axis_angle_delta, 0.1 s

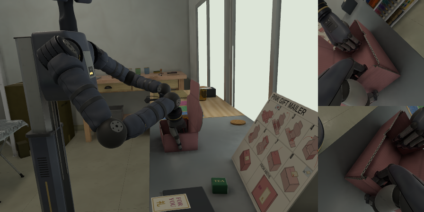R 487 -90 21, 22 -29 -93, 3 96 -30, 5, tips 15 41 123, 21 61 123, 4 61 124, -12 61 120, -28 62 109. L 477 119 29, 20 5 -98, -5 100 4, 16, tips 15 -36 123, 21 -67 126, 3 -67 126, -12 -65 121, -28 -63 109. Base. Camera 380 -1100 442, 3 97 -22, 100 -4 -6

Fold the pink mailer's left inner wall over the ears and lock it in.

right position: 0.0 -0.2 -0.5; rotation: -0.93 0.00 -0.37 1.0; gripper: 0.0; thumb: 0.3 2.0 -0.9; index: -0.1 -1.1 -0.4; middle: 0.0 -0.7 -0.3; ring: 0.0 -0.3 -0.1; little: 0.0 0.0 0.0
left position: 0.1 0.1 0.1; rotation: -0.98 -0.10 -0.17 1.0; gripper: 0.1; thumb: 0.3 -2.1 -0.8; index: -0.1 1.7 -0.6; middle: 0.0 1.1 -0.4; ring: 0.0 0.5 -0.1; little: 0.0 0.0 0.0
base: 0.0 0.0 0.0
